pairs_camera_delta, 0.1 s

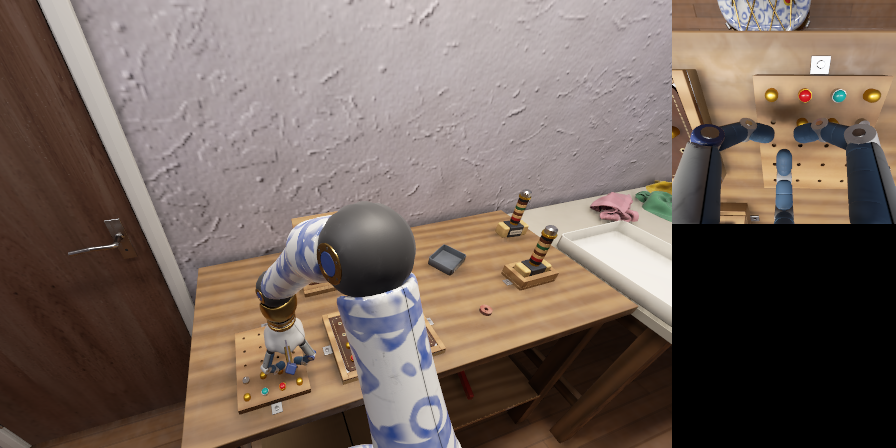R -113 327 717, 1 82 57, -98 -12 19, 24, tips 0 -20 133, 18 10 133, -17 10 133. Base. Camera 729, 0 -82 -57

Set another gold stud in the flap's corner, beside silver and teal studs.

position x=-21 y=+8 z=-4 rotation rx=-0.1 ry=-0.2 rz=+0.2 grip=+1 thumb thumb_x=+0 thumb_y=+0 thumb_z=+0 index index_x=+0 index_y=+0 index_z=+0 middle middle_x=+0 middle_y=+0 middle_z=+0 | base forward=+0 left=+0 turn_left=+0.0
